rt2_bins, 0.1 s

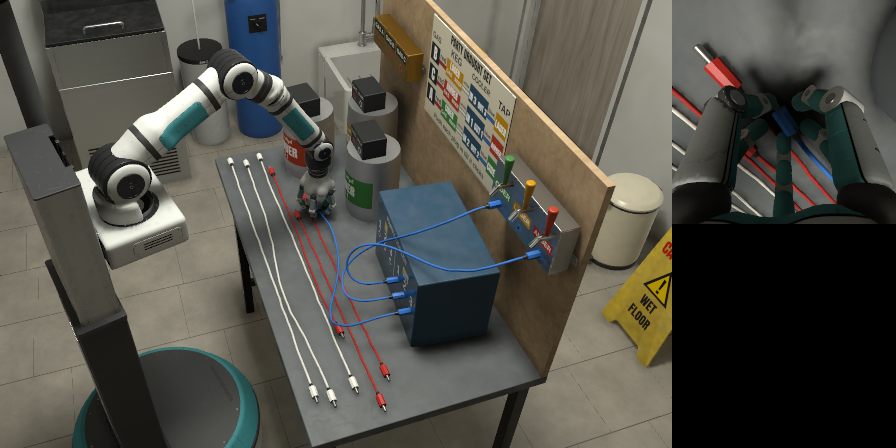R 634 65 20, 1 8 -100, -18 -98 -8, 37, tips 0 -26 147, 26 -8 146, 16 22 147, -16 22 147, -25 -8 146. Base. Camera -191 -1344 1452, 39 62 -68, 85 -53 0

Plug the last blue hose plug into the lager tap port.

0 128 128 128 131 128 127 201 128 128 128 128 128 128 128 128 128 128 128 128 128 128 128 128 128 128
